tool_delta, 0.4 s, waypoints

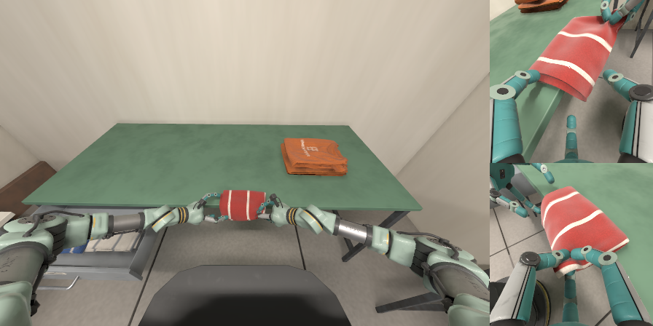R 69 636 386, -67 58 47, 73 41 54, 5, tips 0 -11 143, 9 2 142, -10 3 142. L -121 654 406, 74 49 45, 61 -23 -76, 107, tips 0 62 147, 53 -31 147, -53 -30 146. Base. Head 0 42. Camera 1463, 0 67 74, 100 0 0

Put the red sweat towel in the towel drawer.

R500500500500500500518t500522485i471486474m531485473 L506487515486497509501t500500500i501499500m499499500 B500500500
